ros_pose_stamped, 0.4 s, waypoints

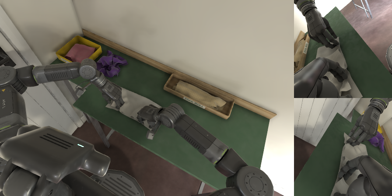R 440 -19 20, 0 -2 -100, 19 98 -2, 34, tips 15 22 125, 24 70 126, 6 72 125, -10 40 65, -21 39 56. L 450 176 20, 0 1 -100, -9 100 1, 35, tips 15 -21 124, 24 -71 125, 7 -72 125, -10 -41 64, -21 -39 58. Base. Camera 146 -154 775, 47 23 -85, 49 -87 4
right_pose: {position: {x: 0.4401, y: -0.0193, z: 0.0205}, orientation: {x: -0.097, y: -0.995, z: 0.009, w: 0.001}}
right_gripper: {position: 0.0340}
right_thumb: {thumb_x: 0.0149, thumb_y: 0.0218, thumb_z: 0.1245}
right_index: {index_x: 0.0241, index_y: 0.0696, index_z: 0.1256}
right_middle: {middle_x: 0.0064, middle_y: 0.0720, middle_z: 0.1253}
right_ring: {ring_x: -0.0100, ring_y: 0.0404, ring_z: 0.0650}
right_little: {little_x: -0.0214, little_y: 0.0395, little_z: 0.0564}
left_pose: {position: {x: 0.4495, y: 0.1763, z: 0.0196}, orientation: {x: -0.043, y: 0.999, z: 0.006, w: 0.000}}
left_gripper: {position: 0.0350}
left_thumb: {thumb_x: 0.0148, thumb_y: -0.0214, thumb_z: 0.1245}
left_index: {index_x: 0.0237, index_y: -0.0710, index_z: 0.1252}
left_middle: {middle_x: 0.0068, middle_y: -0.0719, middle_z: 0.1255}
left_ring: {ring_x: -0.0102, ring_y: -0.0406, ring_z: 0.0645}
left_little: {little_x: -0.0214, little_y: -0.0395, little_z: 0.0583}
base: {forward: 0.0000, left: 0.0000, turn_left: 0.000}

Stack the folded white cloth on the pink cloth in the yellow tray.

right_pose: {position: {x: 0.4392, y: -0.0246, z: 0.0203}, orientation: {x: -0.097, y: -0.995, z: 0.006, w: 0.001}}
right_gripper: {position: 0.0364}
right_thumb: {thumb_x: 0.0147, thumb_y: 0.0202, thumb_z: 0.1246}
right_index: {index_x: 0.0236, index_y: 0.0724, index_z: 0.1258}
right_middle: {middle_x: 0.0059, middle_y: 0.0723, middle_z: 0.1256}
right_ring: {ring_x: -0.0100, ring_y: 0.0402, ring_z: 0.0660}
right_little: {little_x: -0.0217, little_y: 0.0395, little_z: 0.0595}
left_pose: {position: {x: 0.4497, y: 0.1815, z: 0.0198}, orientation: {x: -0.043, y: 0.999, z: 0.000, w: 0.002}}
left_gripper: {position: 0.0367}
left_thumb: {thumb_x: 0.0145, thumb_y: -0.0211, thumb_z: 0.1245}
left_index: {index_x: 0.0237, index_y: -0.0730, index_z: 0.1252}
left_middle: {middle_x: 0.0063, middle_y: -0.0724, middle_z: 0.1256}
left_ring: {ring_x: -0.0103, ring_y: -0.0407, ring_z: 0.0658}
left_little: {little_x: -0.0214, little_y: -0.0394, little_z: 0.0597}
base: {forward: 0.0000, left: -0.0002, turn_left: 0.000}
